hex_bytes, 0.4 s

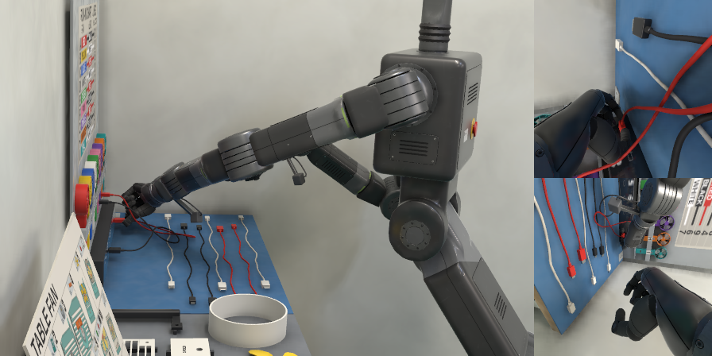R -46 482 1992, -30 64 71, -92 0 -39, 14, tips 17 26 107, 17 68 108, 6 43 74, -10 41 66, -21 39 59. L -329 580 1879, -76 64 -7, 9 0 -100, 10, tips 18 -30 107, 18 -65 108, 6 -43 73, -10 -40 63, -21 -39 58. Base. Camera 601, 1 23 97, 100 -6 0

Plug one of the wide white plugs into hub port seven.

800800800800800800D9D8008008008008008008008008008008008008008008007F98076367F68017F7E148017F07F17FE80E7F380180380F8027F880F7F680381C800800800
